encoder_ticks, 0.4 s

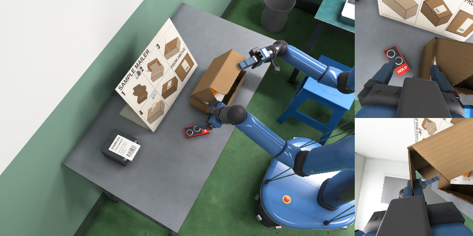R joints 5 5 92 96 -65 -11, 575 -54 1000, 48 86 15, 30 0 -95, 7. L joints -2 11 105 5 -80 5, 615 180 895, 58 -11 -80, 1 -99 14, 94. Torso joints 654. Base. Camera 375 766 2180, 24 -36 -90, -87 -50 -3
2099,2109,3098,3139,1312,1925,7,2030,2172,3240,2110,1140,2108,94,654,0,0,2048

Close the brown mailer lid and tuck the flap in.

2095,2182,2884,3306,1225,1537,6,2024,2174,3227,2097,1143,2106,94,654,0,0,2048
